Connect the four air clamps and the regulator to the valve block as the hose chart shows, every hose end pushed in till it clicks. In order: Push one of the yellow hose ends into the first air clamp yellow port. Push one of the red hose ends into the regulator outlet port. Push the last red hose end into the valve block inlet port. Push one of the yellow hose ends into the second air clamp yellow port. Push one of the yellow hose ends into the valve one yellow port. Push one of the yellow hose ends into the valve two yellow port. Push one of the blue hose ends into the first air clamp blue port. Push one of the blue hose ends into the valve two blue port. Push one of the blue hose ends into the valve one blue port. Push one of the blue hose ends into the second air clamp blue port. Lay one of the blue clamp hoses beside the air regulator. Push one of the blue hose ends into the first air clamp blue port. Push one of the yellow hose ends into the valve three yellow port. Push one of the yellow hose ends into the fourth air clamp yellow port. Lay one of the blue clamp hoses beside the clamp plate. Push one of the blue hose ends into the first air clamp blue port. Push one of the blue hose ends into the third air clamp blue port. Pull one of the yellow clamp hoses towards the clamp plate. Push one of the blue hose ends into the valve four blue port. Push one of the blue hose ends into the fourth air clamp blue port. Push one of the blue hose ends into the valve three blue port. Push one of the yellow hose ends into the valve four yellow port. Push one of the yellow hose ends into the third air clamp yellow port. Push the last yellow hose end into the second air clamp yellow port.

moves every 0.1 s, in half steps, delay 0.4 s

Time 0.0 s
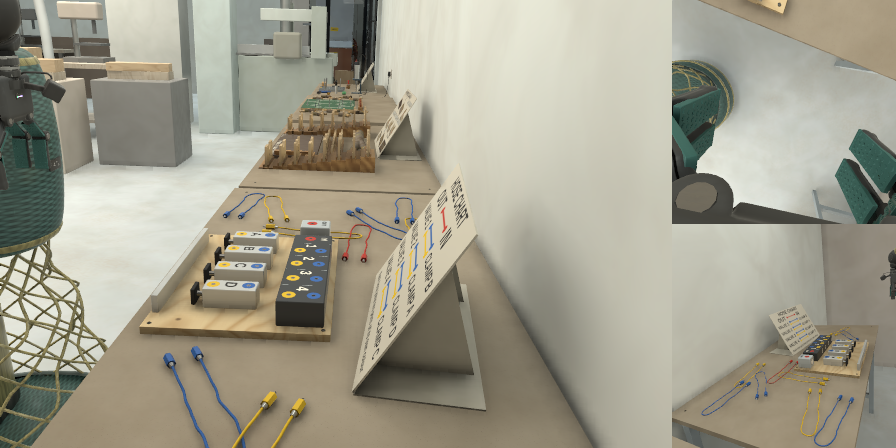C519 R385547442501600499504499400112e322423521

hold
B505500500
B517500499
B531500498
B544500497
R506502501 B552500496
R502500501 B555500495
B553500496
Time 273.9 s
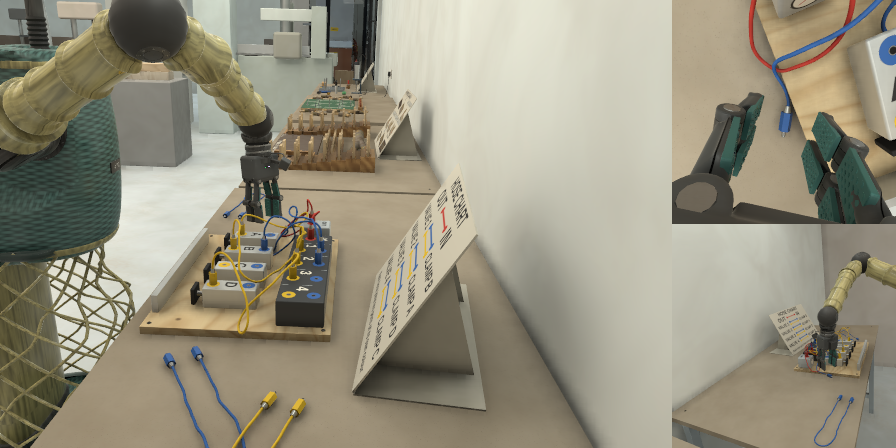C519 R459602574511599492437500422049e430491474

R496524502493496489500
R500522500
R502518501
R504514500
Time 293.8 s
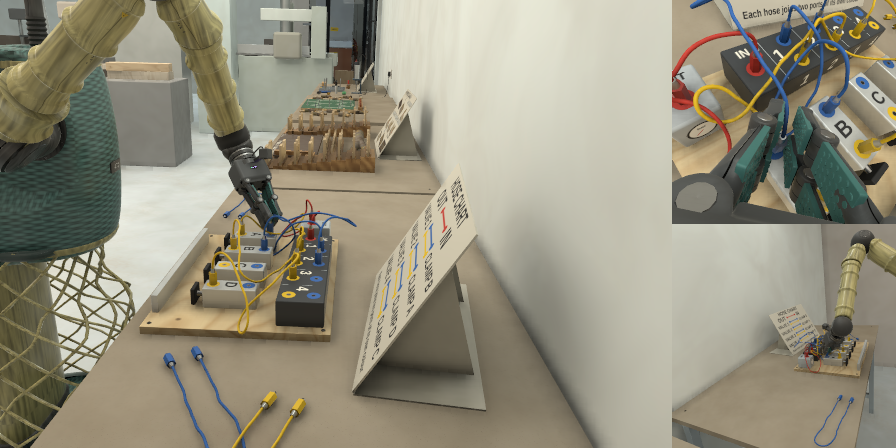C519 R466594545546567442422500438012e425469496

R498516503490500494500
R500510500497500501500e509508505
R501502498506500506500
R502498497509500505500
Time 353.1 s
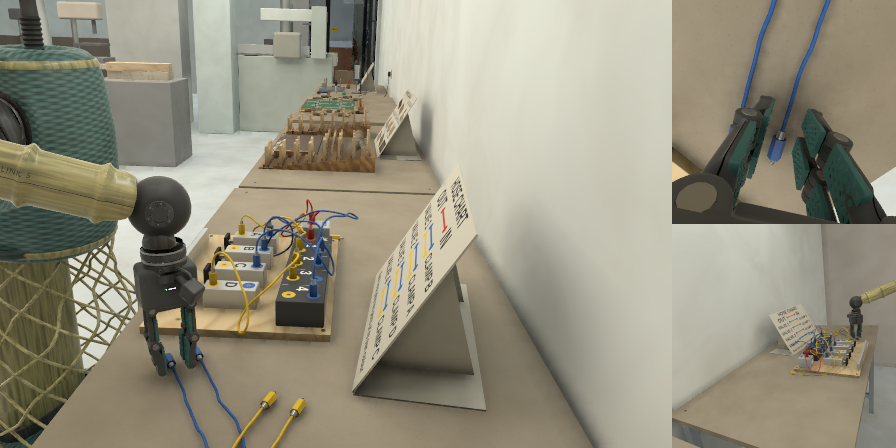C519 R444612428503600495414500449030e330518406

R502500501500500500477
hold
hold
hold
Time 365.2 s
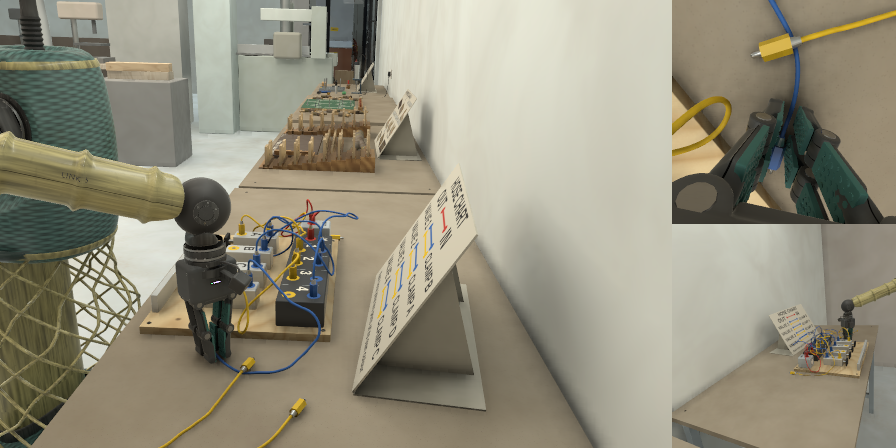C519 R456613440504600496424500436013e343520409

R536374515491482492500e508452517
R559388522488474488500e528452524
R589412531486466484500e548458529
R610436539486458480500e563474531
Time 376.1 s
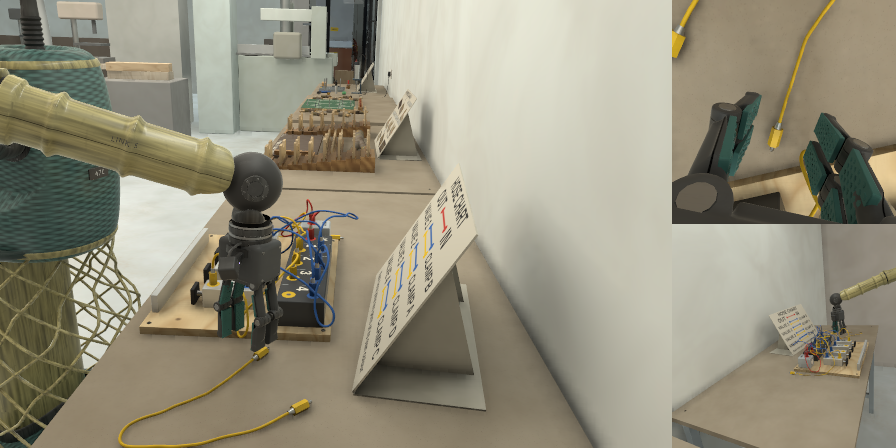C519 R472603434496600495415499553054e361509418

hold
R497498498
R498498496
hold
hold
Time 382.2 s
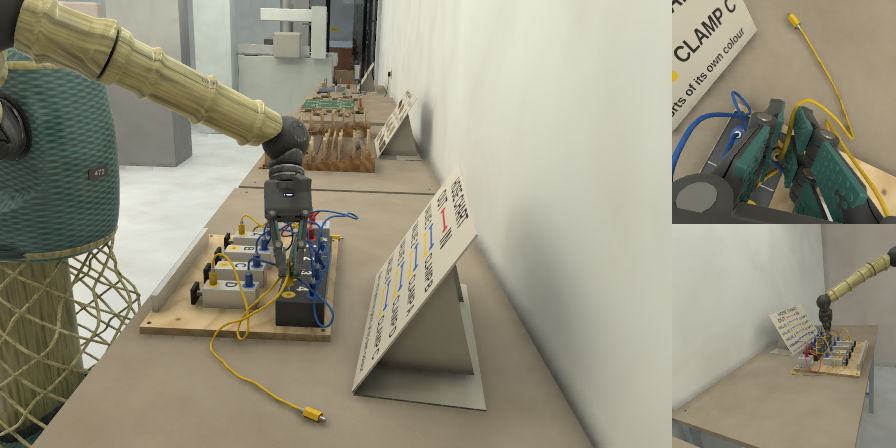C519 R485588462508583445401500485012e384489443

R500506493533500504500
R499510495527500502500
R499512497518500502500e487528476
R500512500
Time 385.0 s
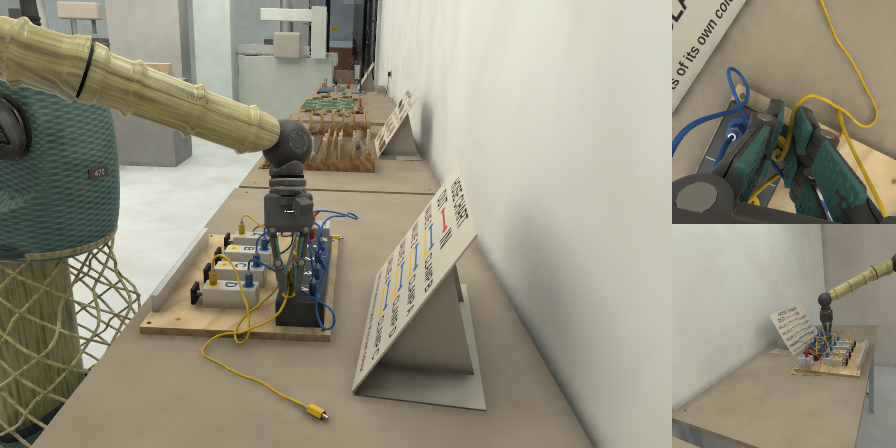C519 R485594460505595469401500485012e378498434

R499510502
R499504502499500502513
R499502502
hold
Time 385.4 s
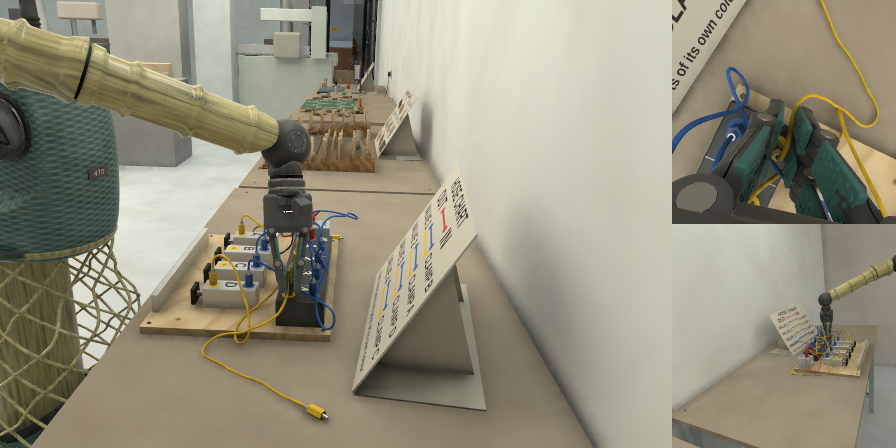C519 R485594460506595470401501485012e378499433

hold
R500496500
R501484503
R498468508
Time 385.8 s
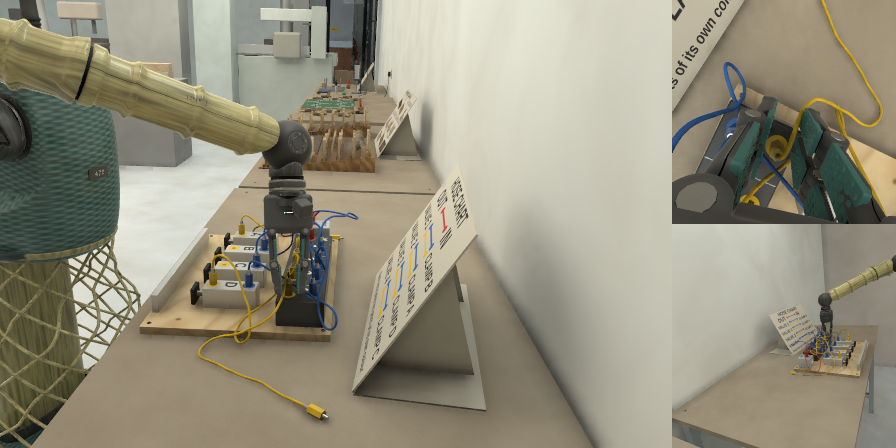C519 R485595460505595470401500485025e378498433

R495454511500500500503e490482501
R493446512502500501503e487482499
R492444509e484480500
R491442506504500500500e479480499
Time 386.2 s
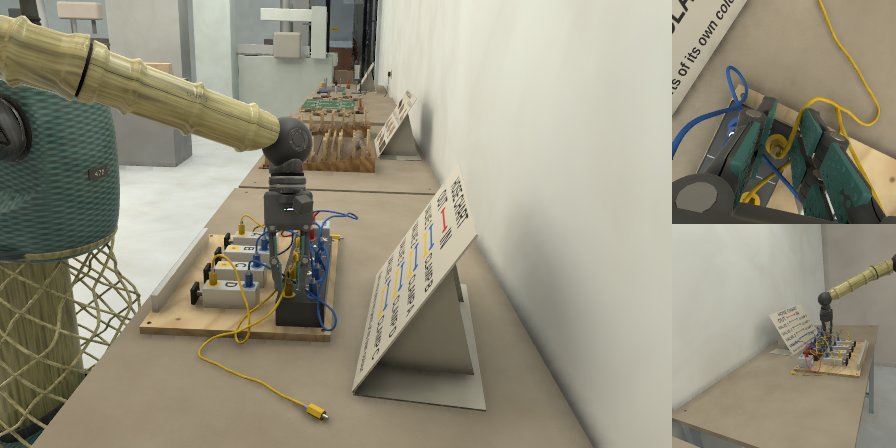C519 R485592460505595469401500485025e378498434

R491438504511500502500e475484494
R490436496512500503500e473488491
R490450494511500502500e478492489
R493466496508500502500e484496492
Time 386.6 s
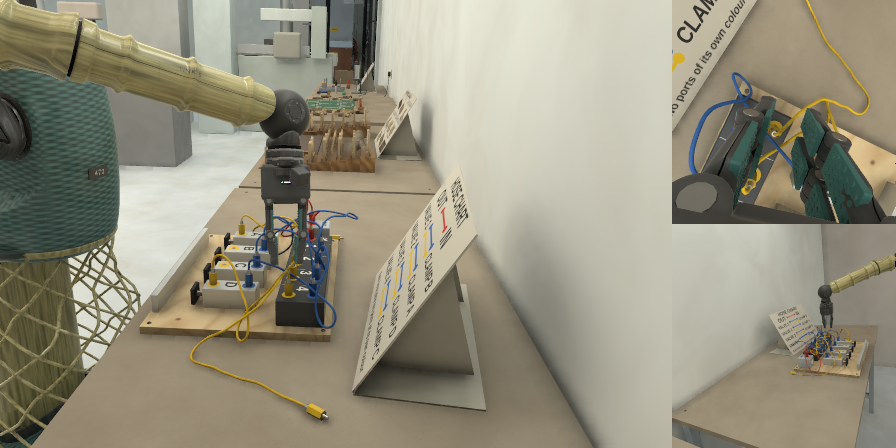C519 R484581463505595470401500485028e375493434

R498480499
hold
hold
hold
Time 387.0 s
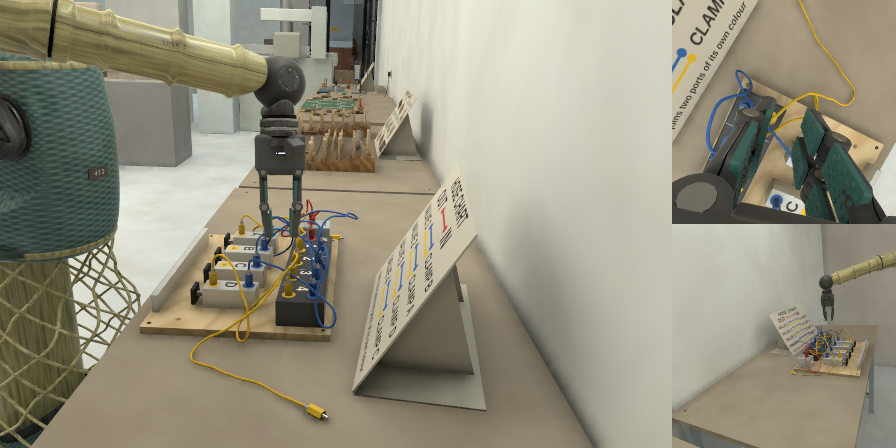C519 R481569462504598478401500485028e370490432

hold
R499500502
hold
R499500502
hold
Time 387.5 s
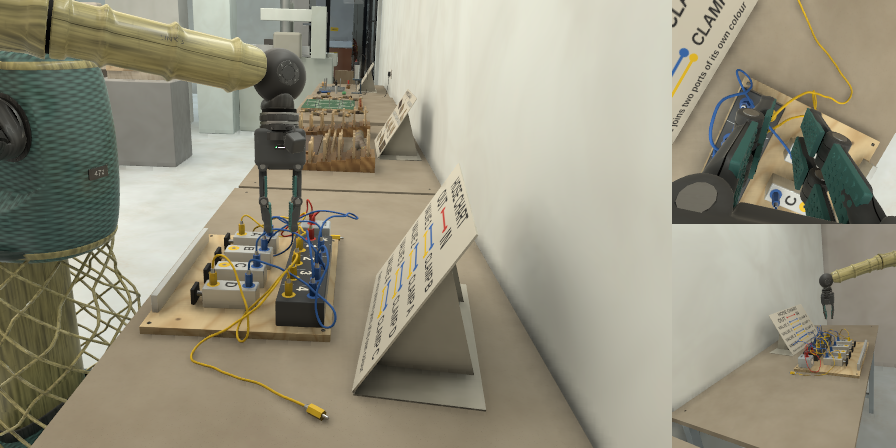C519 R481567462503598479401500485028e369490432

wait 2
R499492495500492500503
R496486484500482500503
R494488464503464499500e468518471
R491496445504444500500e458532458
R492502436505432503500e456538457
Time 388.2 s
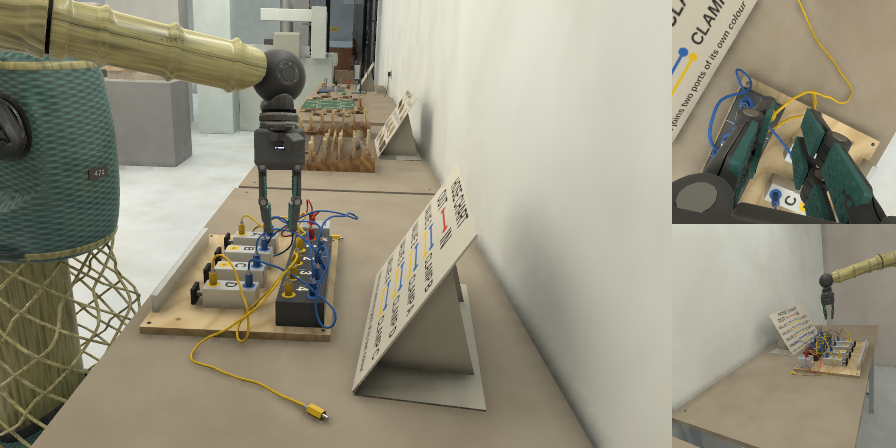C519 R481567462503598479401500484028e369490432

R495502443505428503500e462538463
R496504453503428502500e466536467
R496504460502428504500e472534473
R496506465502426504500e479532478
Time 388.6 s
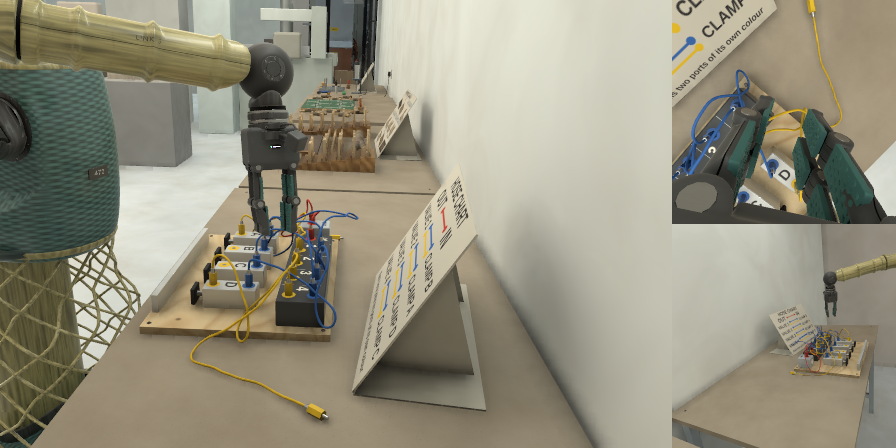C519 R480566453509598483411500453031e363493426

R497508470502426504500e484530481
R497508475501428503500e489528484
R497506477501428503500e494528487
R498508480500426504500e498524492
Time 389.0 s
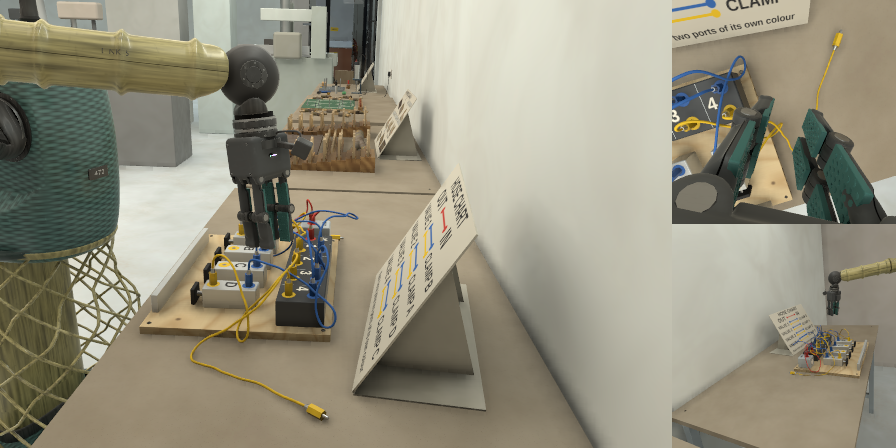C519 R479567442513599494455500411031e354503418

R500508481498426503500e501520494
R500510484498428503500e503520495
R500508484499428502500e508520495
R502508485499428502500e513518498
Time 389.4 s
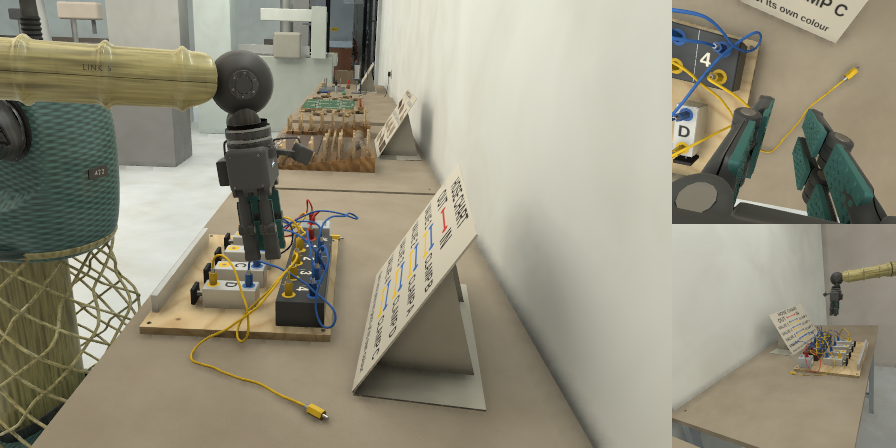C519 R478568436512599501508500400031e353509415

R503508483498428503500e513516501
R508508484498426503500e517516503
R509508485499426502500e521516504
R510508483497428501500e520510505
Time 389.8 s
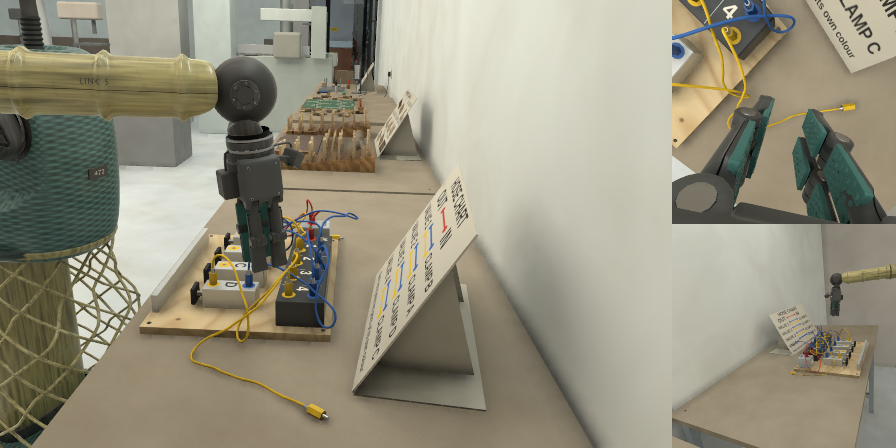C519 R478570433509599506553500415031e354512414

R510510483497428501500e520512505
R513508482498428499500e520514505
R517512480498426499500e524514507
R517518475497426501500e527516509
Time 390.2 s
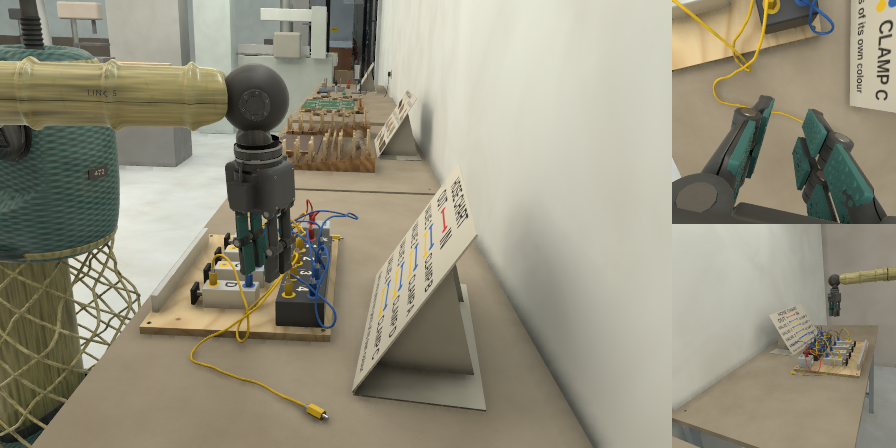C519 R480572429503600508589501455031e357515415

R520522475497428501500e527518509
R522536471498428499500e530522509
R525548466498430499523e531528510
R526566465498440499500e534536509
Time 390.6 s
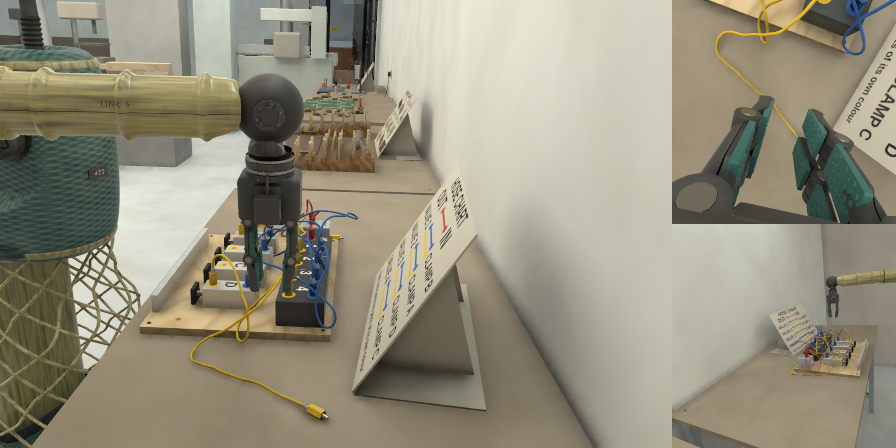C519 R483575424499600507600500508031e362518416

R528578466498452499500e531540510
R527580467498462499500e533540511
R525574471498470499500e530538512
R518554478499478497500
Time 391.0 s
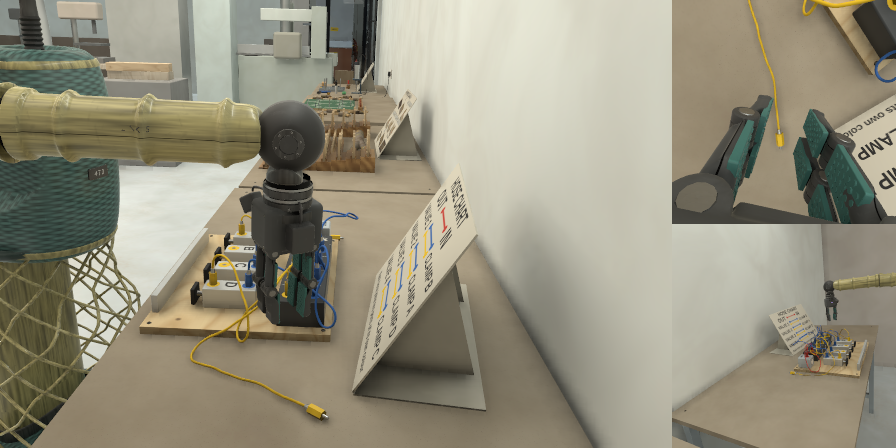C519 R488584417496600505582500557041e369523418

R512534488501486498500
R506514494500494500500
R503504499498498499500
hold
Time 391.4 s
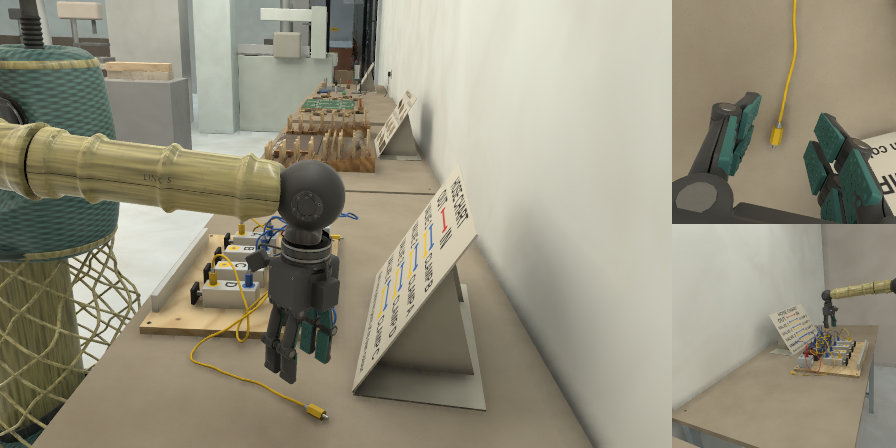C519 R494601410495600504562500578054e378533421

hold
hold
hold
hold
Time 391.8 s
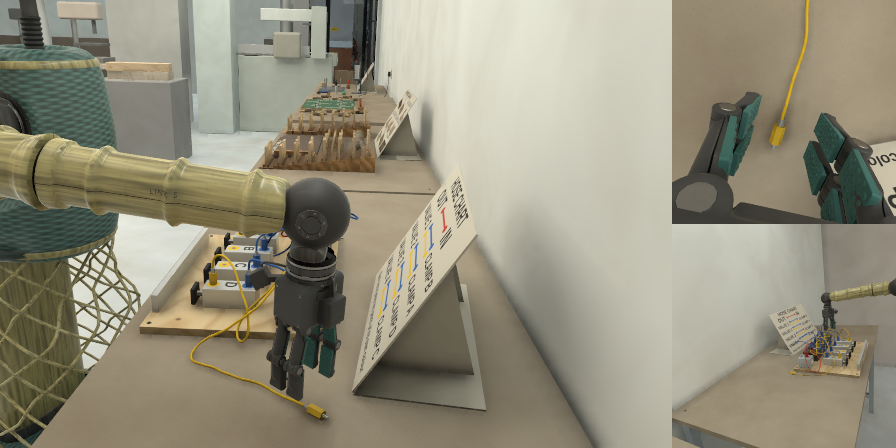C519 R495603409495600504560500580054e379534422

hold
R500498500
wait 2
R501498503
R501504503500500500476
R498514503
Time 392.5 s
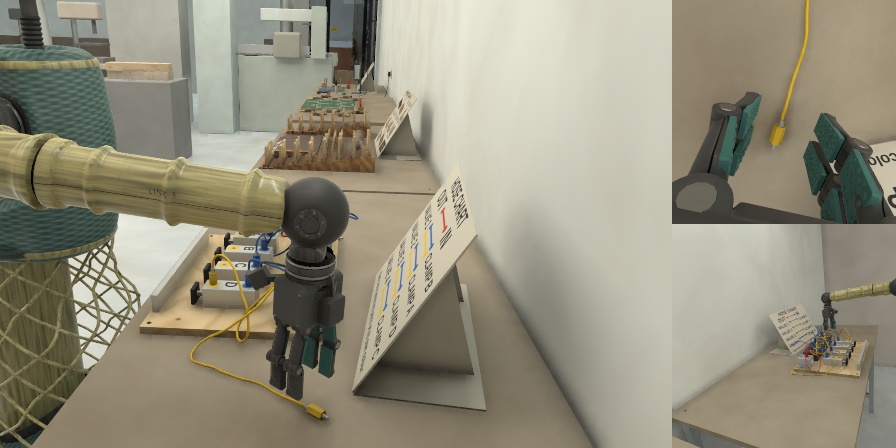C519 R495603409495600504560500580054e379534422

R496528502500498500500
R496538502
R498538503500498500500
R501528503e503516499
R500518500e501518498
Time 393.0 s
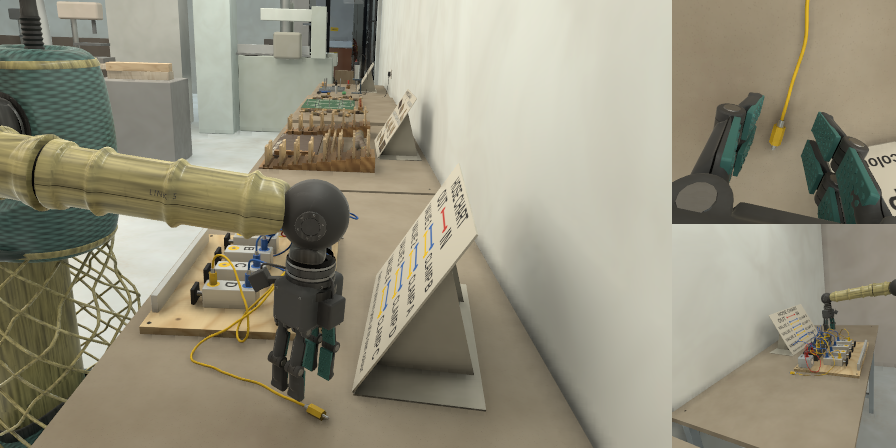C519 R495605409495600504560500580040e379535422

R499512502e501512498
R499508502
hold
R500500500
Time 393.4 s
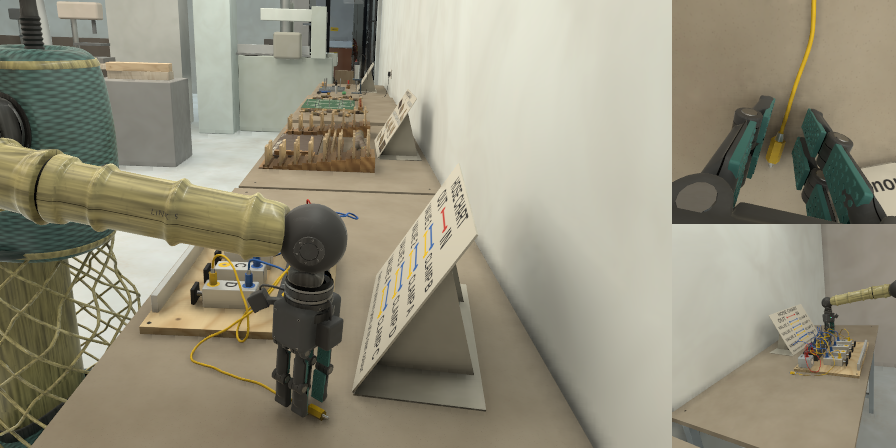C519 R494613409495600504559500581030e379539422

R500500500500500500477
hold
hold
hold
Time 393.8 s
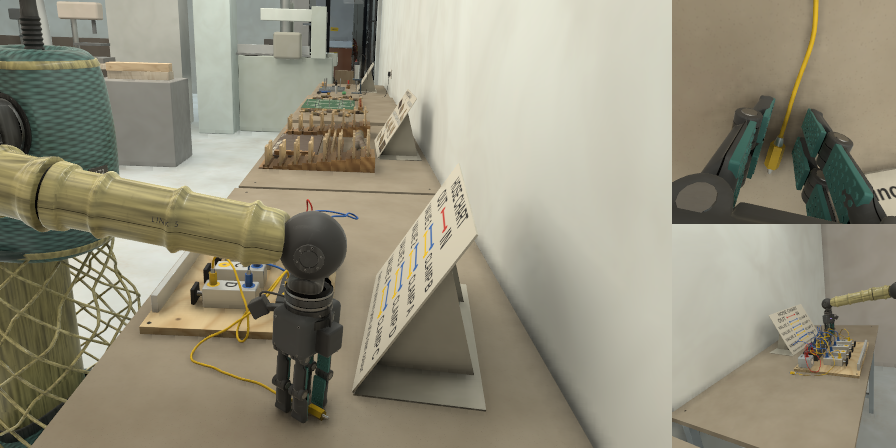C519 R494614409495600504559500581030e379539421

hold
hold
R499484502
R497470501500506500500
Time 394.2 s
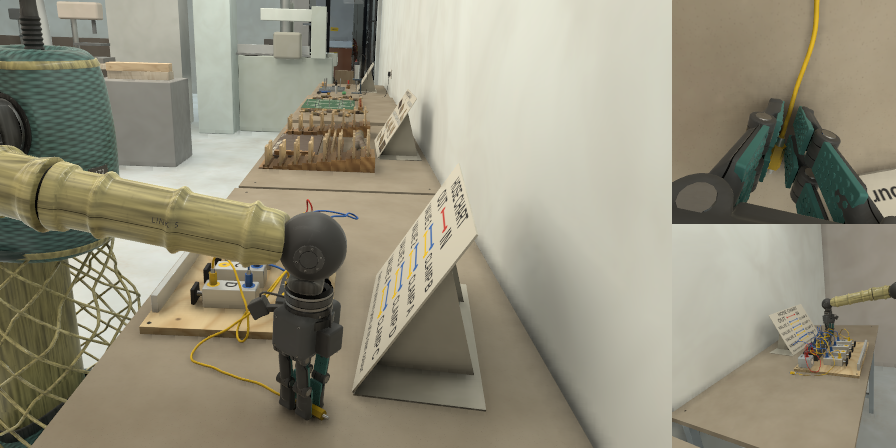C519 R494615409495600504559500581013e379539421

R490454494501528503500
R481450489502550504500
R479448485505564503500e477482488
R477454484505568503500e473488486
R477458484505568503500
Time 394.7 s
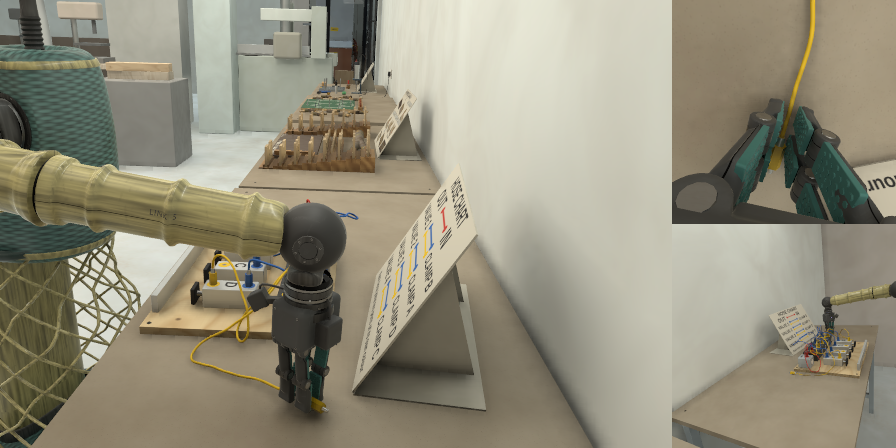C519 R494611409495600504562500578013e378538421

R473462486507568504500
R469466490508568502500
R466470491507568500500e450490474
R462474493507568500500e440494472
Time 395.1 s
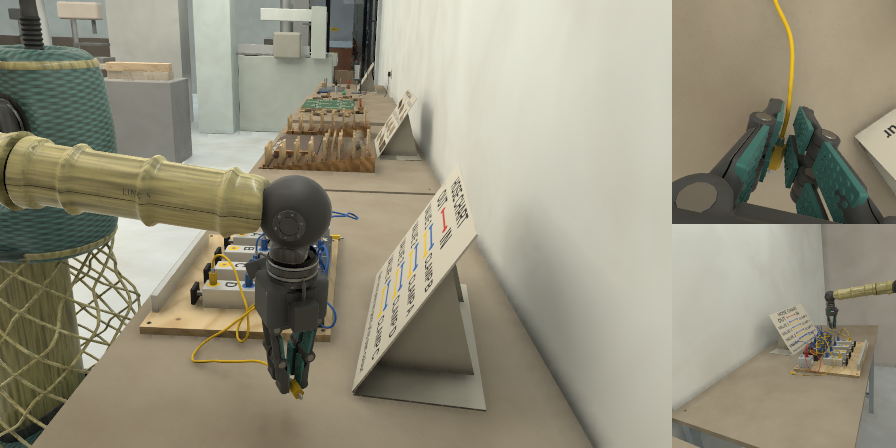C519 R489599405497599510594500535013e372532418

R460478497510570499500e431494472
R458480500509570496500e424494470
R454484502509568496500e419498472
R450486505509568496500e411498474
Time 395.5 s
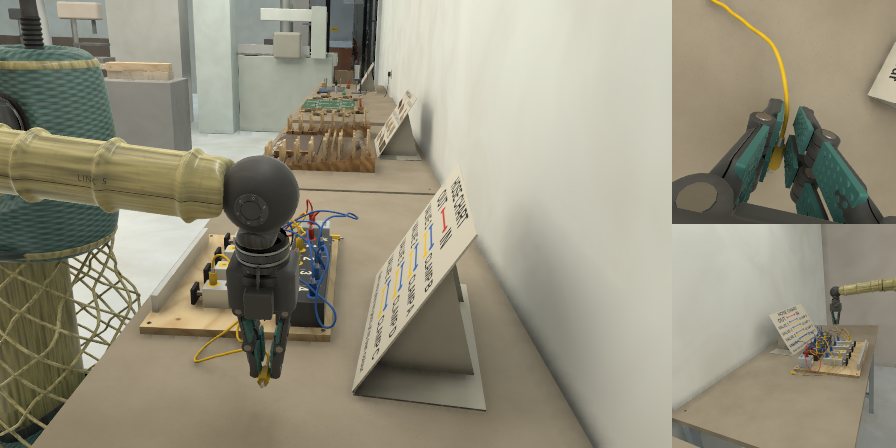C519 R482594403502599515600500491013e364530415

R449490506509568494500e410500475
R452492510507568493500e408502479
R451496515507568493500e410504482
R452498520505568491500e415506486
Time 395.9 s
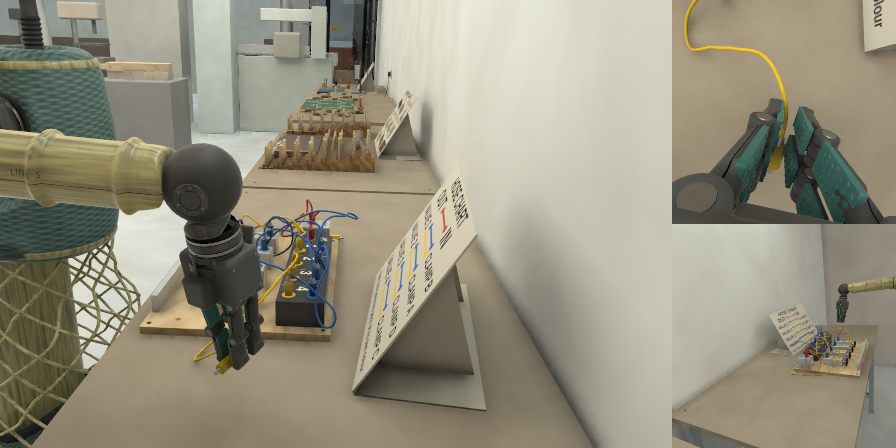C519 R473590403513597518582499442013e348529408

R453502523505568489500e420510489
R455506531503568488500e425512492
R457510539503568488500
R460514546500566488500
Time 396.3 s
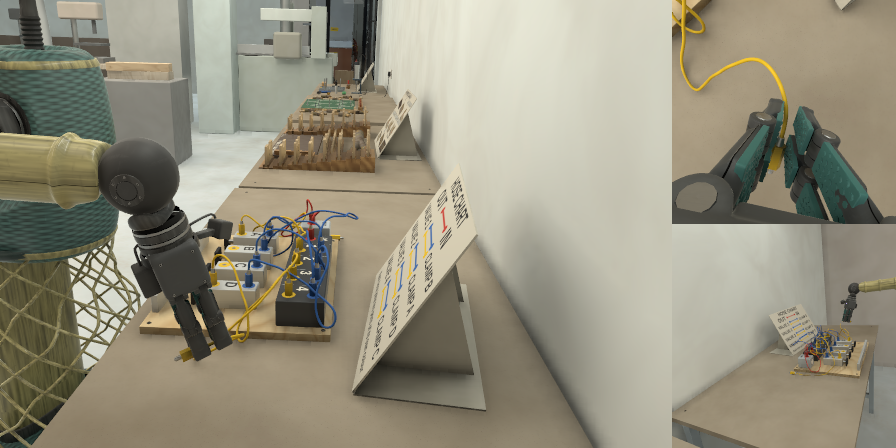C519 R462589405527595512543500410013e329529404

R464516548500564488500
R465520554497564489500
R467522555496564488500e494508499
R468528560493564489500e517512499
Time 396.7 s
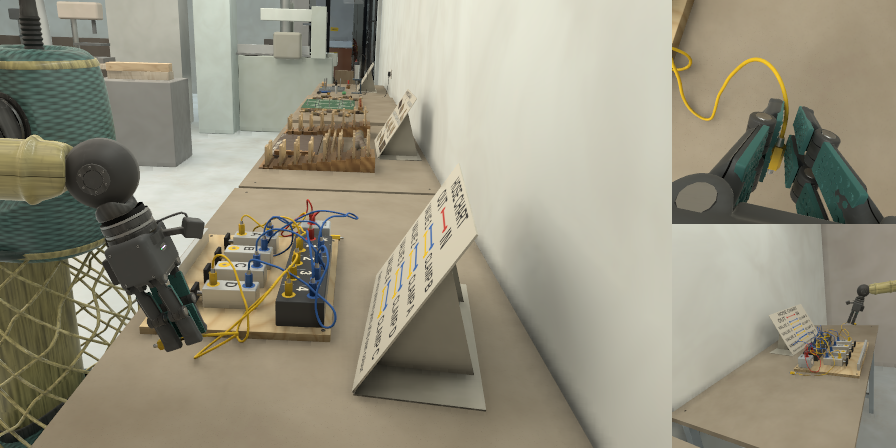C519 R453591412538592497493500400013e312531402

R472534565492564490500e539506498
R478542571494560491500
R486548573493556493500
R486544569493544496500
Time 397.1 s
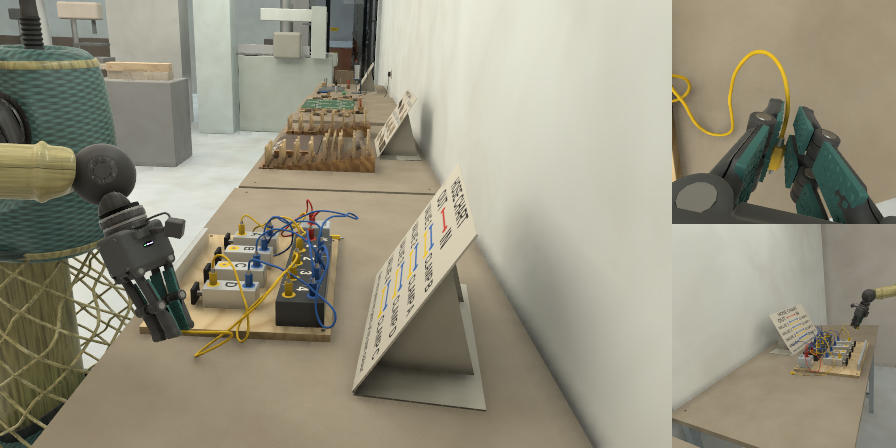C519 R445595423540588476448500414013e307532402

R483534562494528499500
R480516551498514499500
R482502545500506500500
R484490537e512498503
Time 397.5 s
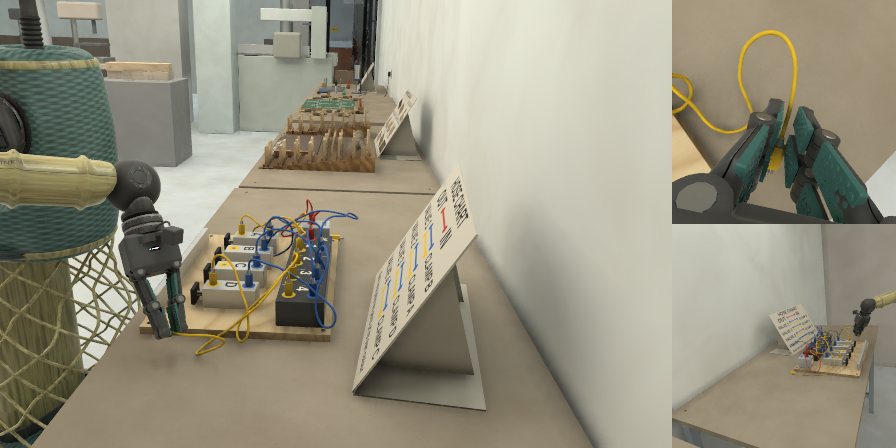C519 R440605438531584455418500443013e319532402

R486484531e504500500
R488482528
R493486519
R497482512
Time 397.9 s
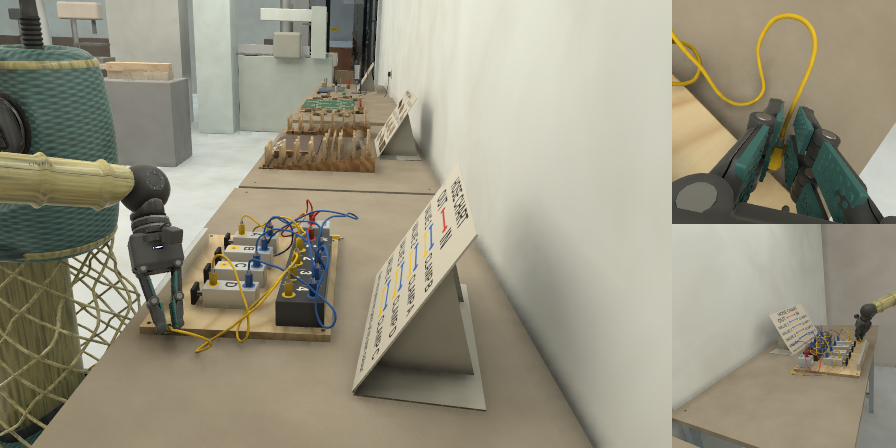C519 R436607448527582450412500452014e329531404

R499472509504500500500
R502446513
R506418513
R513396517500498500500e504460509
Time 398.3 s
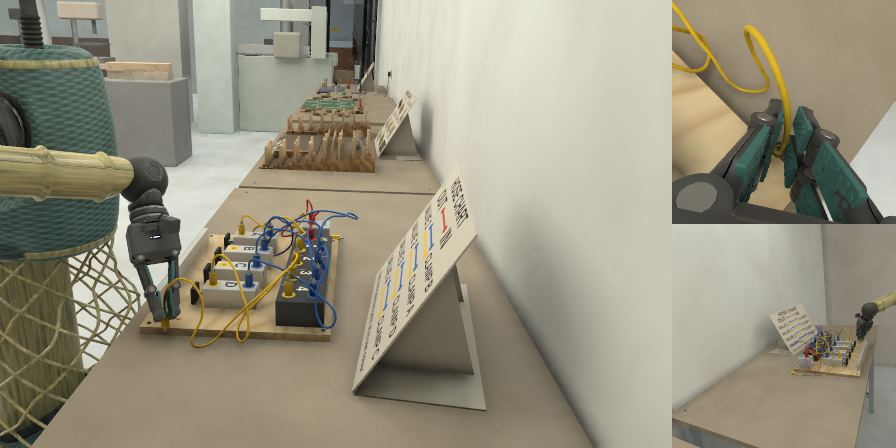C519 R434605452527582450412499452012e331530404

R514388523e511454513
R518394539499498502500e529448518
R525404562499496502500e553444525
R532434585499496502500e576448533
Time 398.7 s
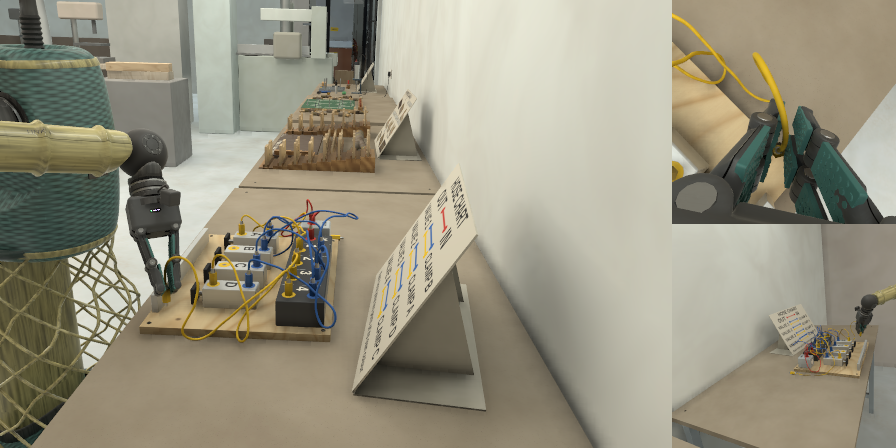C519 R435591455527583452413500451012e330526404

R536466602500494500500e593454540
R538490610500494500500e603460546
R537500612500494500500e605468550
R532518597500494500500e593482547
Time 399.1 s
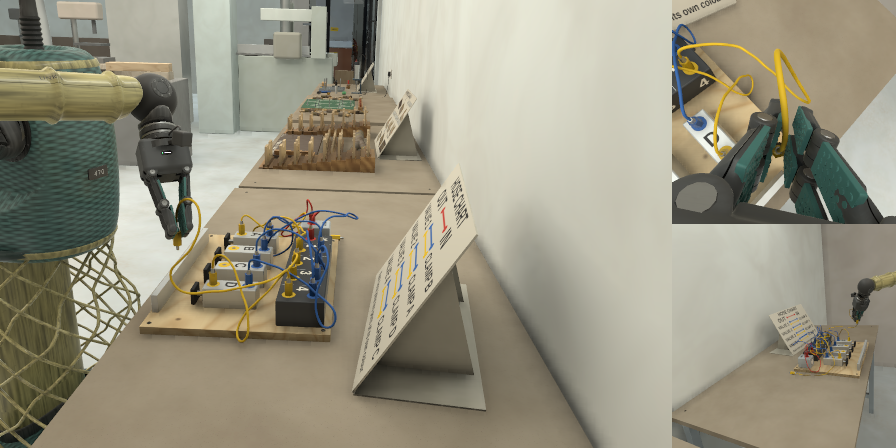C519 R439569465528583452414500449012e335515408

R526540577501494498500e576498537
R516556550e557514526
R509564527e538524511
R504562512e524530503
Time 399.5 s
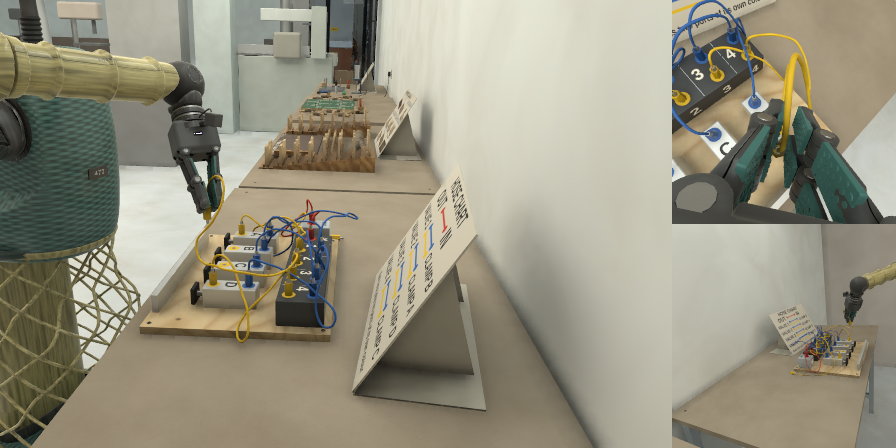C519 R447568488530583453416499446012e357506418

R503558507e519528500
R502546504e514522499
R501532503e511516502
R499516502
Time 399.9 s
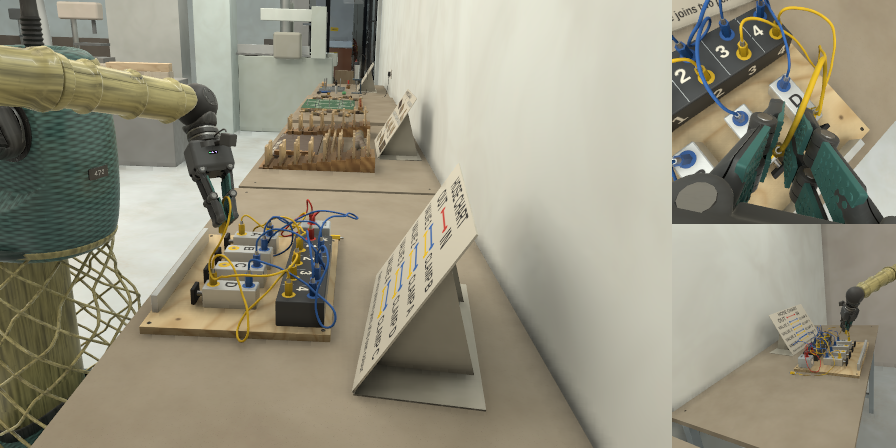C519 R451581498531583453417500444012e371509424

hold
hold
R500502500
R498508503
